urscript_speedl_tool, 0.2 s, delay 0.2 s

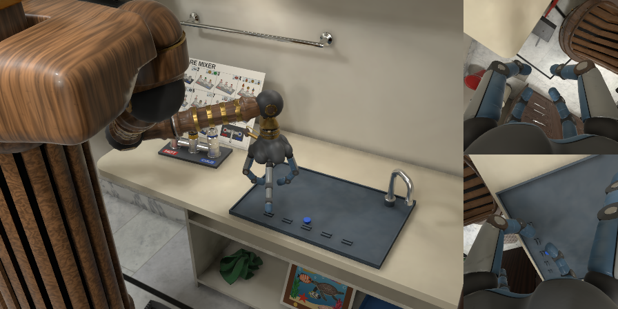R 62 965 1314, 0 100 0, 99 0 -11, 34, tips 0 -27 163, 145 0 159, 0 27 163, -145 0 158. L -534 791 1471, 0 100 0, 77 0 -63, 60, tips 0 40 179, 39 0 179, 0 -40 179, -40 0 179. Base. Camera 1067, -3 54 84, 100 6 0

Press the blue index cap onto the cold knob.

speedl(in_tool([-0.085, 0.189, 0.050, 0.00, -0.04, 0.62]), a=5) # right
rq_move(210) # right
set_thumb([0.000, 0.000, 0.000]) # right
set_index([0.000, 0.000, 0.000]) # right
set_middle([0.000, 0.000, 0.000]) # right
set_ring([0.000, 0.000, 0.000]) # right
speedl(in_tool([0.000, 0.000, 0.000, 0.00, 0.00, 0.00]), a=5) # left
rq_move(177) # left
set_thumb([0.000, 0.000, 0.000]) # left
set_index([0.000, 0.000, 0.000]) # left
set_middle([0.000, 0.000, 0.000]) # left
set_ring([0.000, 0.000, 0.000]) # left
set_base([0.000, 0.000, 0.00])
